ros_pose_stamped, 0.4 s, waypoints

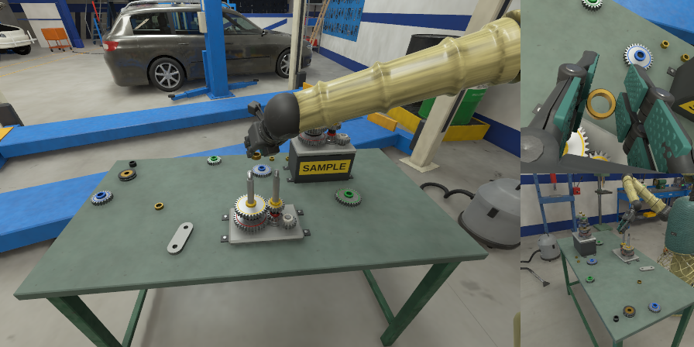R 719 -121 259, 73 13 -67, 16 -99 -1, 28. Base. Head -11 35. Camera 136 -18 583, 80 -16 -58, -20 -98 0
pose: {position: {x: 0.7193, y: -0.1213, z: 0.2585}, orientation: {x: -0.911, y: -0.072, z: -0.404, w: 0.038}}
gripper: {position: 0.0283}
base: {forward: 0.0000, left: 0.0000, turn_left: 0.000}
head: {pan: -0.198, tilt: 0.615}

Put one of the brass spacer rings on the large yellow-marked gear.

pose: {position: {x: 0.6561, y: -0.0913, z: 0.2647}, orientation: {x: -0.913, y: 0.046, z: -0.405, w: -0.019}}
gripper: {position: 0.0195}
base: {forward: 0.0000, left: 0.0001, turn_left: 0.000}
